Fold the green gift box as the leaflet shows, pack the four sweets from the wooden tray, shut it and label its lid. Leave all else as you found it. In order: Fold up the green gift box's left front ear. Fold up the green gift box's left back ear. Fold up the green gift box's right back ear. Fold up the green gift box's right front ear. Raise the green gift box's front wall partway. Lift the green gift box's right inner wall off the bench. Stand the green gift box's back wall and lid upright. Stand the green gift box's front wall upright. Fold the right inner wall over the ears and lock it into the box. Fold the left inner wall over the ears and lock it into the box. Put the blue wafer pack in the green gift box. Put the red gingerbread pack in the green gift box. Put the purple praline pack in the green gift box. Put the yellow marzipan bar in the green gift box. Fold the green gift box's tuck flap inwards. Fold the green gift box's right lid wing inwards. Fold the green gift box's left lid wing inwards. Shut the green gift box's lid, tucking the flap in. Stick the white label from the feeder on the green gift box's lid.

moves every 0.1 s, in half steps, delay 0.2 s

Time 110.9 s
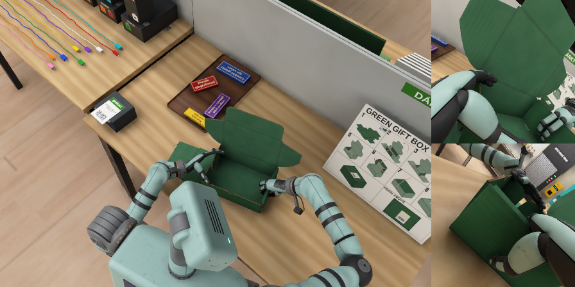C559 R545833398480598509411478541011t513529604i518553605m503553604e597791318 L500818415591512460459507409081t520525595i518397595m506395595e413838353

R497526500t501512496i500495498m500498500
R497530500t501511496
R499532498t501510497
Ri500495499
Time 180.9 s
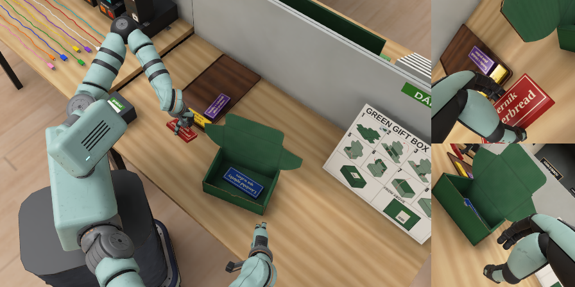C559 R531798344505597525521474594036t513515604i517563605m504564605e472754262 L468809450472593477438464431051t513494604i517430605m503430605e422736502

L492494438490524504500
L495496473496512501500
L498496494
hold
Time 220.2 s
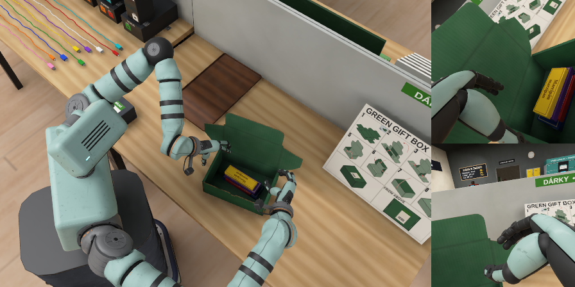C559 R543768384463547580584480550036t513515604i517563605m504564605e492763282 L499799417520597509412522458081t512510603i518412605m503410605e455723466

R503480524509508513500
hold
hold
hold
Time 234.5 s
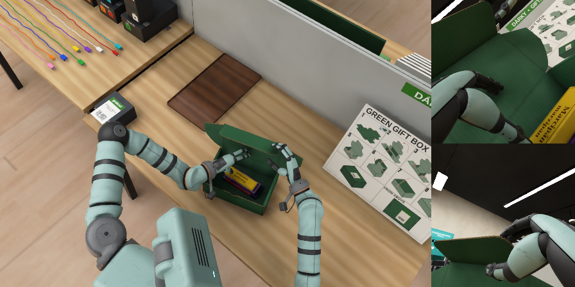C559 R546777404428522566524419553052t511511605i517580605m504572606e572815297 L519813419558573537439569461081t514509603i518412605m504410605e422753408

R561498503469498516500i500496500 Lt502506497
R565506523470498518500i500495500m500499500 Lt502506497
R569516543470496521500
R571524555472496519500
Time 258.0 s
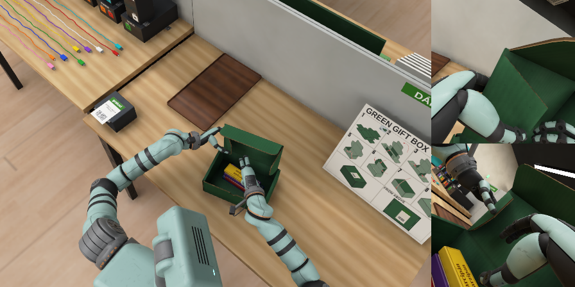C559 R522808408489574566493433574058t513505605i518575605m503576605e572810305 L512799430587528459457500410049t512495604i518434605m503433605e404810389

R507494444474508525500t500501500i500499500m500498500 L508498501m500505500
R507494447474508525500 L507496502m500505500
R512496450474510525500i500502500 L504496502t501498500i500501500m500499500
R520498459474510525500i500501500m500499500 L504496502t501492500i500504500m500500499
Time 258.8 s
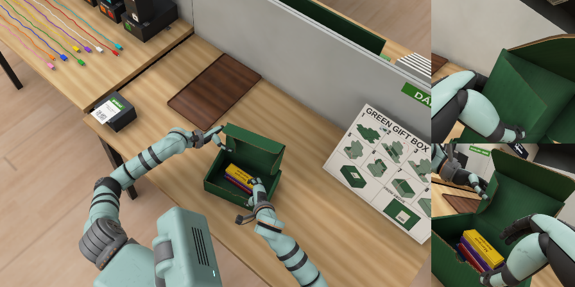C559 R527807386466586538524469592056t513505604i518573605m503574605e577810296 L515799431587528459457500410041t513491604i518438605m503439605e407809390

R547508491476510524500 L501498504i500504500m500504500
R549510495476510524500 L503496503t500493499i500504499m500504499
R548512501477508522500 L503496503t500493499i500504499m500504500
R543518519485506516500 Lt500493499i500504499m500504500
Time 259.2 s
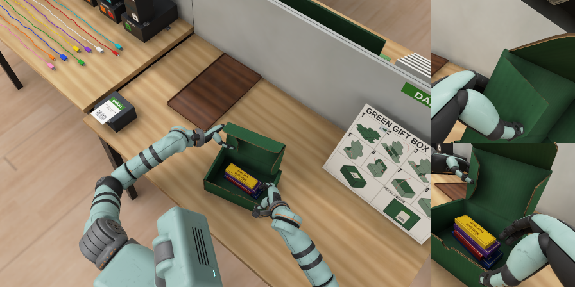C559 R536809384452585524535493593056t513505604i518573605m503574605e583805292 L515799433587528459457500410032t513487605i518442605m503443605e408809390

R533520535492502507500 L501496502t500493499i500504500m500504500
R516514528 Lt500492499i500505499m500505499
Lt500491499i500506499m500505499
Lm500505499
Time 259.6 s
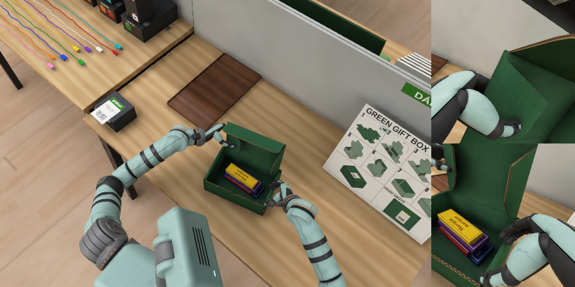C559 R544813388445582517537506593055t513505604i518573605m503573605e584803293 L516799433587528459457500410024t513482604i518446605m503447605e409809391

Rm500504501 Lt501492499i499505499m500505499
Lt501493499i499505499m500505499
Rm499505501 Lt501493498i500505499m501505499
Lt501493498i500505499m501505499
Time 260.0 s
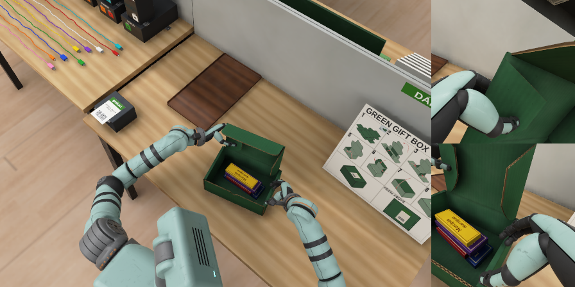C559 R545813389445582518538505593054t513505604i518573605m504571605e584803294 L516799433587528459457500410015t513477604i517450604m503451604e409809391

Rm499505501 Lt501493498i500505499m500505498
Rm499506501 Lm500505499
Lt500494499
Li500503500m500504499
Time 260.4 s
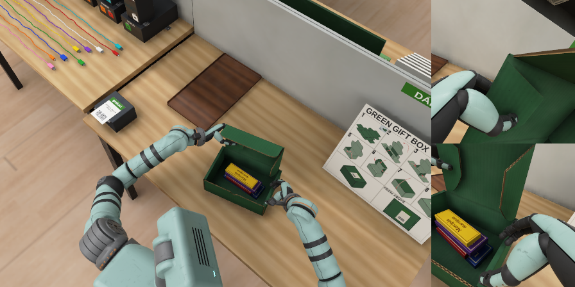C559 R545813389445582518538505593055t513505604i518573605m504572605e584803294 L516799433587528459457500410007t513473603i517454603m503454604e409809391

Rm499506501 Lt500494499
Lt500493499i500504499m500505498
Lm501506498
Rm500507500 Lt501492498i500505499
Lm501506498
hold
Lm500506497
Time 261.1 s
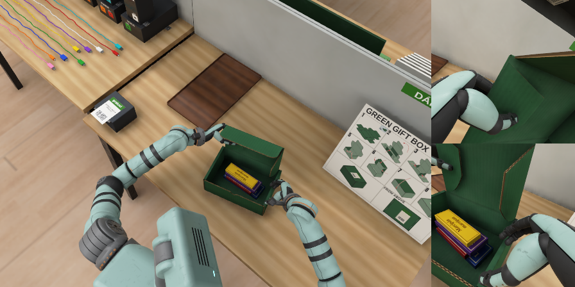C559 R545813389445582518538505593055t513505604i518573605m504574605e584803294 L516799433587528459457500410005t513473604i518455604m504455605e409809391

Rm499505501 Lt500495499i500502499m500503499
Rm499504501 L499498496t500499500i500499500m500499500
L496498493t500501500
L496498493t500501500i500498500m500498500
Rm499503501 L493496495t500502500i500498500m500498500
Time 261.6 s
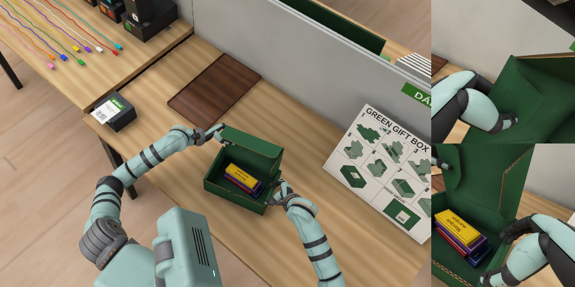C559 R545813389445582518538505592056t513505604i518573605m504575605e584803294 L516799433587528459457500410006t513474604i518455605m504455605e409809391

L490496495t500502500i500497500m500498500
L486498496t500509500i500488500m500487500
L485498497t500516500i500480499m500480499
Rm499503501 L483496499t500522499i500474498m499475497
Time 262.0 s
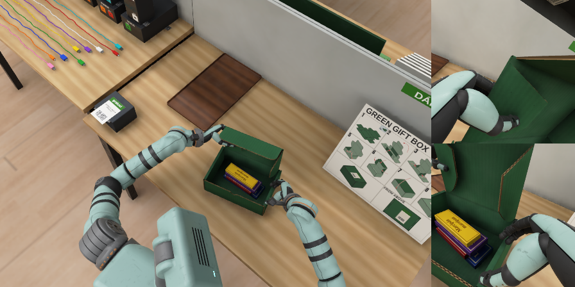C559 R545813389445582518538505593056t513505604i518573605m504575605e584803294 L514799432587528459457500410015t513478604i518450605m504450606e406809390

L482496500t500523498i499482500m499484499
Rm499502500 L477494501t500519497i499492500m499493500
L470488499t500510498i500500501
L466484500t500497501
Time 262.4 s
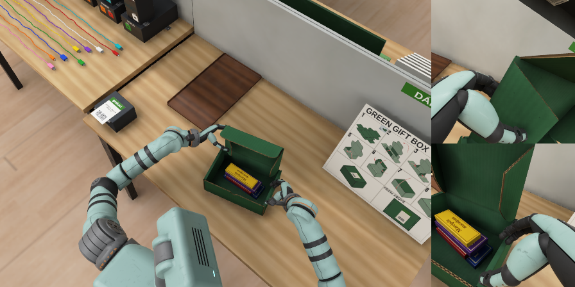C559 R545813389445582518538505593056t513505604i518573605m503575606e584803294 L511799432587528459457500410059t513499604i518427604m504427604e404809389

L464486505t500492502
Rm499502501 L471484512495500504500t500491502
L482474516484502512500t500493501
Rm500501501 L489468518475502517500t500494500
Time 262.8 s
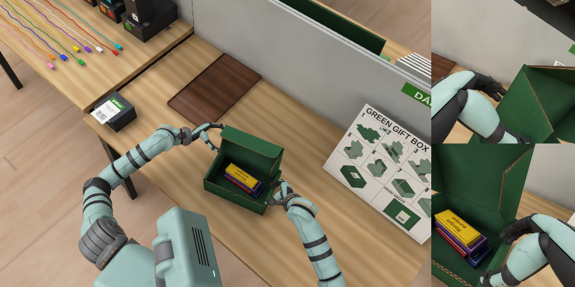C559 R545813389445582518538505593056t513505604i518573605m503575605e584803294 L503796433587528459457499409064t513502604i518426605m503426605e397806389

L492468518474502519500
L495468512474502519500
Rm499501500 L497468508474502519500
L498470504474504519500
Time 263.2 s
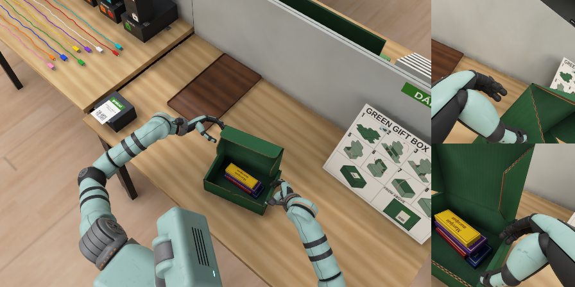C559 R545813389445582518538505592056t513505604i518573605m504574605e584803294 L500791437583530453457481412057t513496604i518426605m503426605e396796395

L501472502476504518500
L503472500475502517500
L504472499473502518500
Rm499500501 L504472499474502519500
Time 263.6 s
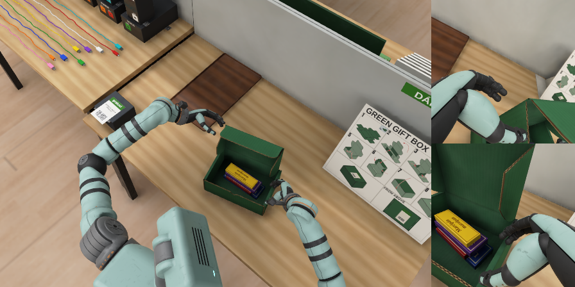C559 R545813389445582518538505592056t513505604i518573605m503574605e584803294 L500785438578531445460458419056t513495604i518426605m503426605e399785400

L504472499474502519500
L504472499474502519500
Rm500500501 L504474499476502518500
L502478499481502514500
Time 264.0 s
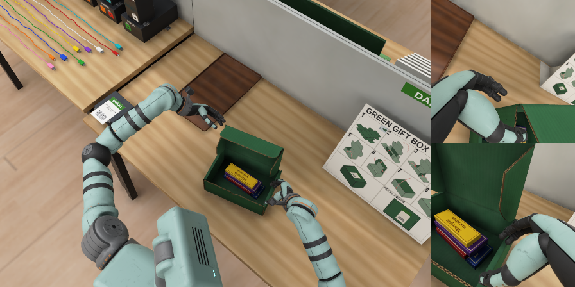C559 R545813389445582518538505592056t513505604i518573605m503574605e584803294 L501780438572530438466437430056t513495604i518426605m503426605e405775404

hold
hold
Rm499500500
hold
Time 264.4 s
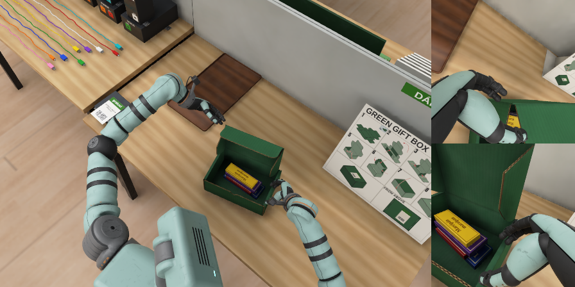C559 R545813389445582518538505592056t513505604i518573605m504574606e584803294 L501776438569528433472425440056t513495604i518426605m503426605e410769406

hold
hold
L499498496
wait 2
Rm499499500 L500496497
hold
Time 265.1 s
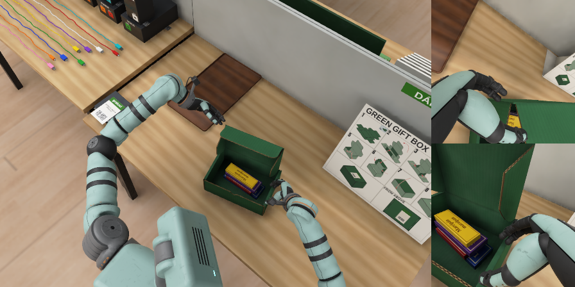C559 R545813389445582518538505592056t513505604i518573605m504574605e584803294 L501776438569528433472425440056t513495604i518426605m503426605e409769406

L503498495
R500506497500502500500 L524500479507502496500
R503514497500504500500 L545504464515504493500
R503518497498504501500 L547510457521502490500
R502522496 L537516457525502489500e498534494
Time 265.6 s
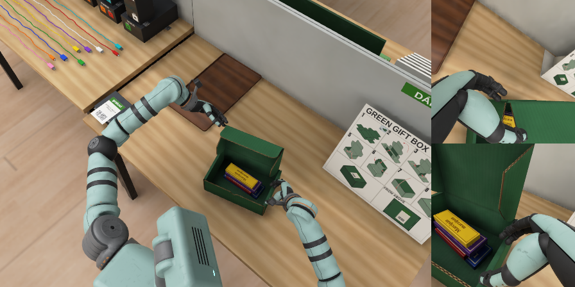C559 R545814389446582519539504592055t513505604i518573605m504573605e584803293 L504777435569529433470428437057t513495604i518426605m503426605e410770406

R500524497m497501502 L514520461528502486500e480542489
R499526498m495500503 L493526464529500485500m500501500
Rm494500503 L484530466529500485500
L485530468531500484500m500501500
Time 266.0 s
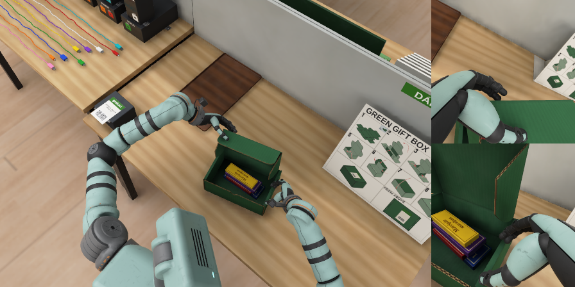C559 R545815389446581521540503592055t513505604i518573605m507573603e583804293 L510781426571536439463445425057t513495604i518426605m503426605e408777405

Rm493500503 L487530469531500484500
Rm493500504 L488532471529500485500
Rm492500504 L488534474529500485500t499497501m500502500
Rm492500504 L490538477531502484500t498497501
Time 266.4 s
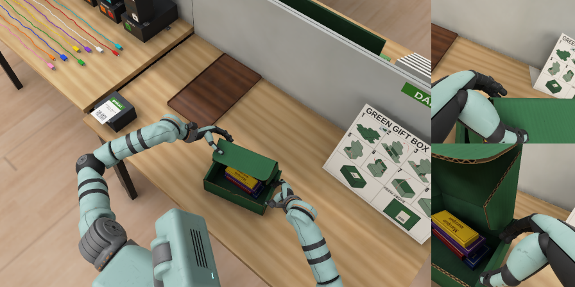C559 R545815389446581522540502592055t513505604i518573605m507573603e583805292 L506787420576540449458470414058t514497604i518426605m504426605e398785400

Rm491501504 L493542480531502484500t498496501m499502500
L493544482529500485500t498497500i500501500m499501500
Rm491502504 L494546484531500487500t499493500i499504500m499502500
Rm492502504 L495544485532500485500t500488500i499508500m499504500
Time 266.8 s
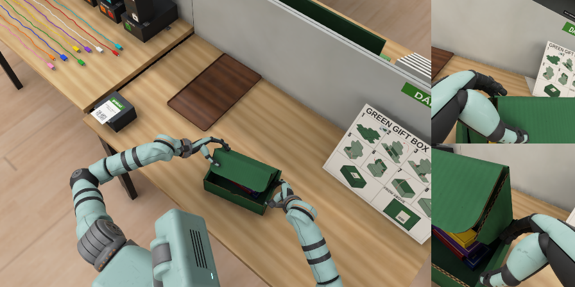C559 R545814389446581522540501592055t513505604i518573605m506572604e583805292 L504796415581542458455496411059t514497605i518426605m504426605e391796392

Rm491502504 L495542488531498484500t500485500i499509500m499505500
L495542488529498485500t499489500i500505500m499504500
Rm491502503 L494544487531500487500t499494500i500501500
R500530500m490502502 L495544485526500488500t499497500i500498500
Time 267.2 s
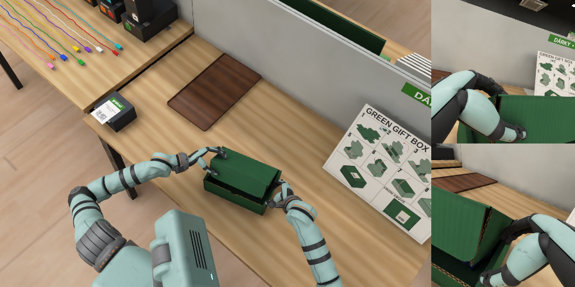C559 R545814389446581522540501592055t513505604i518573605m505573606e583805292 L502804411586541469457524413050t514492605i517434605m505426605e388809382

L499530493515500493500t500499500i500497500m499503500
L503514500504500499500t501500500
Rm489502502 Li500497500
Lt500499500m499503500
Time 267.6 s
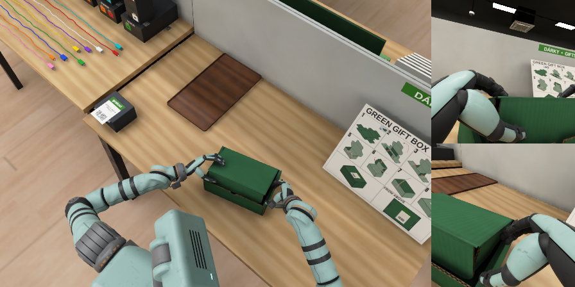C559 R545814389446581523540501592055t513505604i518573605m505573605e583805292 L500810408589538476460542419053t513494605i517432605m505425605e385814374

Ri500501500 Lt499499500
Rm489503502 Lt499496500i500501500m499504500
Lt499493500i500503500m499505500
Ri501501500m489503502 Lt500491500i500504500
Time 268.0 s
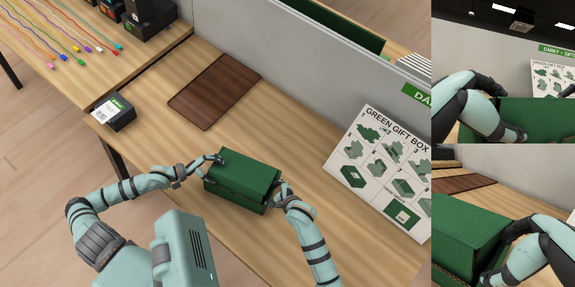C559 R545814389446581523539501592055t513505604i517573605m504573605e583805292 L500810408589538476460542419056t514496605i517430605m505425605e385814374

R515514495489496499500 L506502500489498509500t500492500i500502500
R532494491489488496500m489503502 L506498495480496520500t500495500i500499500m499504500
R532476494493480492500m497500500 L505498490473496524500t500498500i500498500
R524472495498476489500m505498499 L501500489469498522500t500499500i500497500m498503500
R516478497500474484500m507498498 L496504490466500519500t499499500m499503500
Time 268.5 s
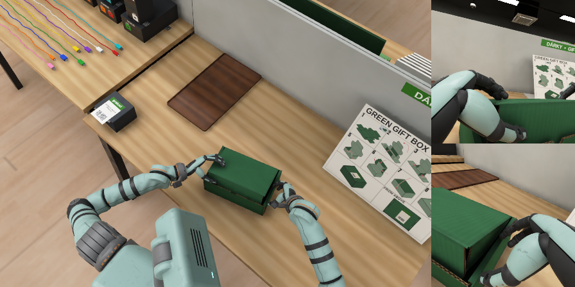C559 R548814388447583517535503593057t513505604i518574605m494576607e585803292 L501810408587542474458533415053t514494605i517433605m505425605e387816373

R516484500500472484500m506499498 L496508493466502519500t499501500i500496500m499502500
R517488501500472484500m504499499 L496516495469500516500t499502500i500496500m499501500
R518488503500472484500m503500500 L496522495475500514500
R518488503501472486500 L498518494484500509500
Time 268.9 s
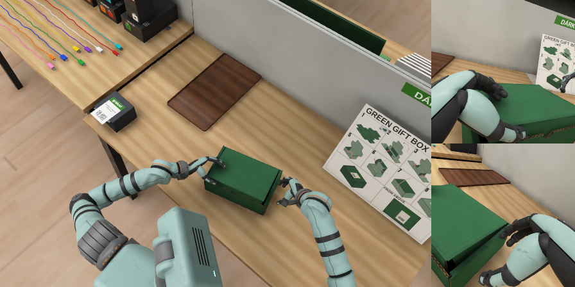C559 R553810388454588507517501599056t513505604i518574605m500574605e588796294 L501811406580547463456506410053t513493605i517430605m504425606e388813378

R517486501501474486500 Lm499502500
R517488501500474484500 L490476501m498502500
R517488501500472484500 L477438510
R511490501501480489500 L455428521504500502500e465444517
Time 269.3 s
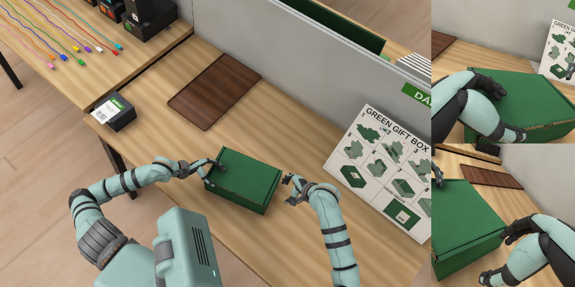C559 R558808389464593499496500600056t513505604i518574605m503574605e588792298 L500814405578547458456492410057t513495605i517427605m505425605e387810380

L431444531513500502500m501500500
L415466536521498506500
L409486539526496506500
L408496540528496508500e444472456
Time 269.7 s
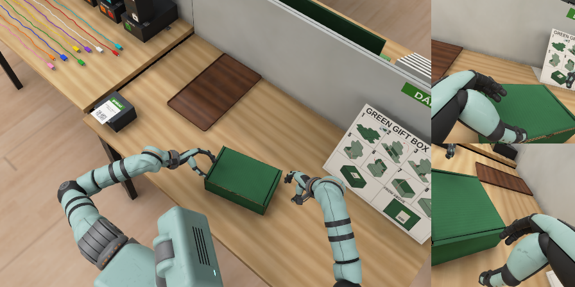C559 R561806389472596494481501598056t513505604i518574605m503574605e588789300 L488801411577551461457496410056t513495605i517427605m503427605e375796380

L409498542529496509500
L409498542531496508500
L408498540531496508500
L406498541531496508500e474512451
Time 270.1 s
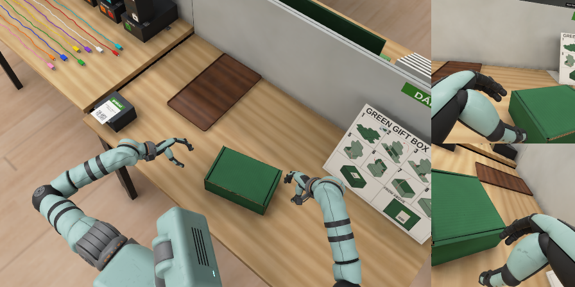C559 R561806389472596494482501598056t513505604i518574605m503574605e588789300 L470801419575561474459511409056t513495605i517427605m504427605e365791373

L406500541531496508500e485526455
L406500541531494508500e492532457
L406500541529494509500e498534464
L406500541529496509500
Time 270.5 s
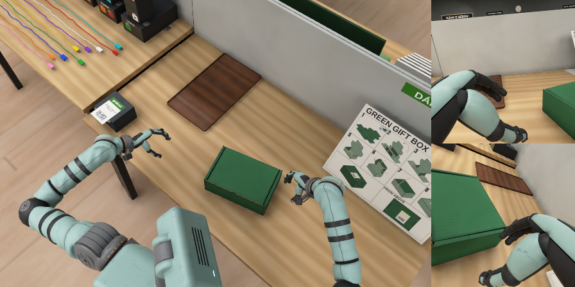C559 R561806389472596494482501598056t513505604i518574605m503574605e588789300 L450800429571569490460529413056t513495605i517427605m504427605e359792362

L406500541531496508500
L406500541531494508500
L408502540529494509500
L408502540529494509500
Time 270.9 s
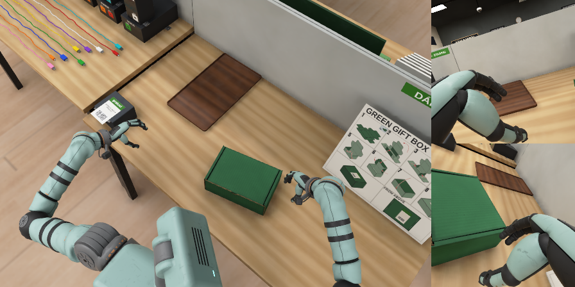C559 R561806389472596494482501598056t513505604i518574605m503574605e588789301 L426800441567574511460548421056t513495605i517427605m504427605e359801354

L408500540529496509500
L408502540529496509500
L408502540531494508500
L408502540531494508500
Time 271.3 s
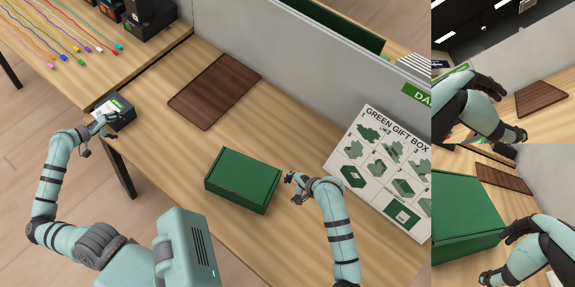C559 R561806389472596494482501598056t513505604i518574605m503574605e588789301 L408801449562574527459560431056t513495605i517427605m504427605e362805354

L408502540529494509500
L415510542526494509500
L425520541525496507500
L455542534518496506500
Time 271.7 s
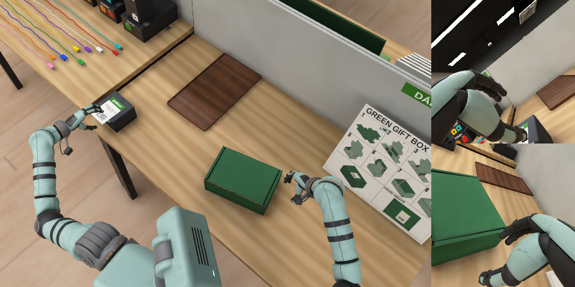C559 R561806389472596494482501598056t513505604i518574605m503574605e588789301 L387801459557569546458572445056t513495605i517427605m504427605e367807360

L491562523
L508550512
L507520502
L502502499
